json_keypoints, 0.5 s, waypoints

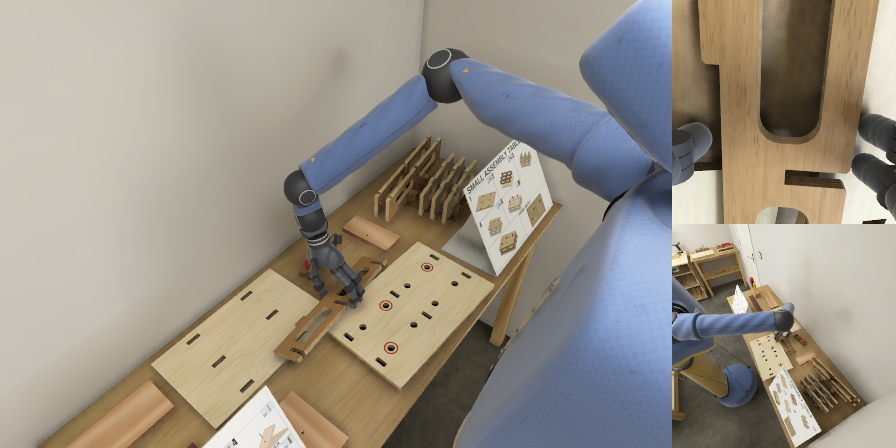R 692 -93 42, -32 -1 -95, -93 -19 32, 100, tips 0 -62 176, 15 61 178, -15 61 178. Base. Camera 45 472 1083, 56 -49 -67, -70 -72 -5
{"arm": {"points": [731.0, -91.8, 155.2, 748.2, -81.4, 22.5, 636.5, -104.4, 60.7], "thumb": [0.0, -62.0, 176.4], "index": [15.2, 60.7, 178.1], "middle": [-15.2, 60.7, 178.1]}, "base": [0.0, 0.0, 0.000]}

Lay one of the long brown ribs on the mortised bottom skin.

{"arm": {"points": [731.4, -92.0, 152.9, 740.4, -83.0, 22.2, 641.9, -103.5, 57.5], "thumb": [0.0, -56.4, 176.3], "index": [15.2, 51.2, 178.0], "middle": [-15.2, 54.3, 178.0]}}
